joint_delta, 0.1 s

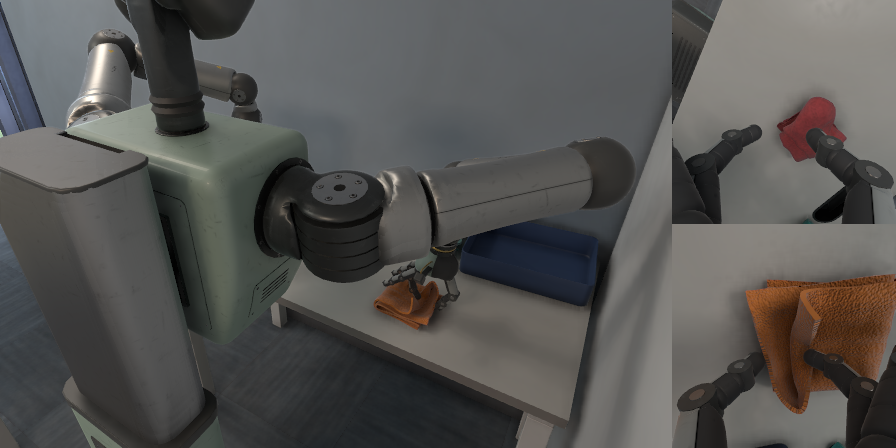R joints 99 47 -121 113 -60 -1 64, 464 -229 38, 0 9 -100, 3 100 9, 36, tips 0 -28 145, 23 102 130, 0 26 146, -23 102 130. L joints 119 50 -128 114 -69 11 0, 481 294 144, 0 0 -100, 87 50 0, 42, tips 0 31 145, 23 -102 129, 0 -29 147, -23 -102 129. Torso joints 680. Base. Camera -317 -473 726, 72 46 -52, 53 -85 -1

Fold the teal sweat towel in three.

R539486499514444512522481t500510498i500498502m500486496r500497502 L501501500501499500500501t500500500i500499500m500500500r500499500 B500500500
